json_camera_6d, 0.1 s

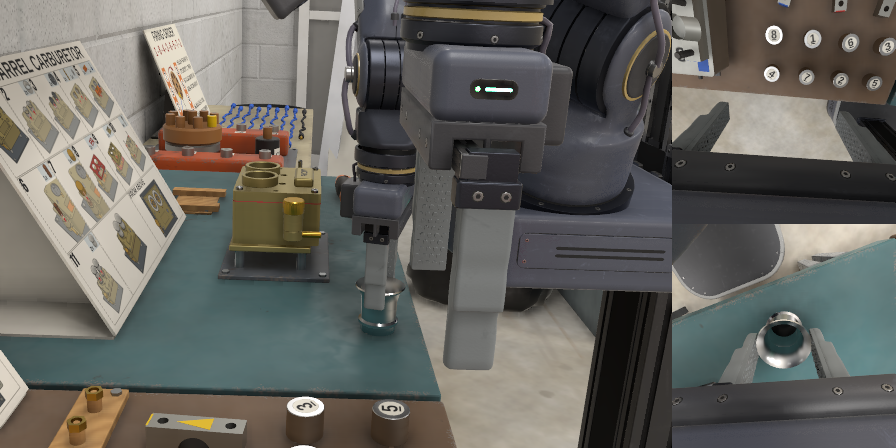R 47 67 799, -4 95 30, -24 28 -93, 51. L 56 32 377, -4 95 30, -3 -30 95, 110. Base. Camera 1128, 5 -95 -30
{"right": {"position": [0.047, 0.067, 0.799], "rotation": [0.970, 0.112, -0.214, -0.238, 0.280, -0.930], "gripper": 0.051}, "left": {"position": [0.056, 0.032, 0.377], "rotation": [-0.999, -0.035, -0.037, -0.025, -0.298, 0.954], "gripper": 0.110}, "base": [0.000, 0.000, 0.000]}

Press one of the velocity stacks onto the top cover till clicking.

{"right": {"position": [0.048, 0.067, 0.798], "rotation": [0.970, 0.113, -0.214, -0.237, 0.273, -0.932], "gripper": 0.041}, "left": {"position": [0.056, 0.032, 0.377], "rotation": [-0.999, -0.035, -0.037, -0.025, -0.297, 0.955], "gripper": 0.110}, "base": [0.000, 0.000, 0.000]}
